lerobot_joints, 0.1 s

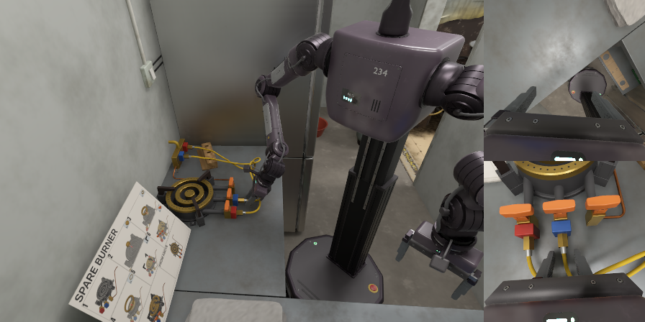R joints -5 53 -58 106 20 -67 95, 329 -297 30, 35 -36 -86, -71 -70 0, 37. L joints -29 105 19 127 -73 4 134, 348 347 298, 0 0 -100, 0 -100 0, 110. Torso joints 920. Base. Camera 860 357 915, -48 -62 -62, -76 65 -5
{"right_j1.pos": -5.3, "right_j2.pos": 52.5, "right_j3.pos": -57.5, "right_j4.pos": 105.6, "right_j5.pos": 19.7, "right_j6.pos": -67.3, "right_j7.pos": 95.4, "right_grip.pos": 34, "left_j1.pos": -29.5, "left_j2.pos": 105.0, "left_j3.pos": 18.8, "left_j4.pos": 127.0, "left_j5.pos": -73.0, "left_j6.pos": 3.6, "left_j7.pos": 133.7, "left_grip.pos": 100, "t1.pos": 920.2, "forward.pos": 0.0, "left.pos": 0.0, "turn_left.pos": 0.0}

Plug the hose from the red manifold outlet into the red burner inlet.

{"right_j1.pos": -5.0, "right_j2.pos": 53.6, "right_j3.pos": -58.8, "right_j4.pos": 108.0, "right_j5.pos": 21.4, "right_j6.pos": -68.9, "right_j7.pos": 94.8, "right_grip.pos": 34, "left_j1.pos": -29.4, "left_j2.pos": 104.9, "left_j3.pos": 18.8, "left_j4.pos": 127.0, "left_j5.pos": -73.1, "left_j6.pos": 3.6, "left_j7.pos": 133.7, "left_grip.pos": 100, "t1.pos": 920.2, "forward.pos": 0.2, "left.pos": -0.1, "turn_left.pos": 0.0}
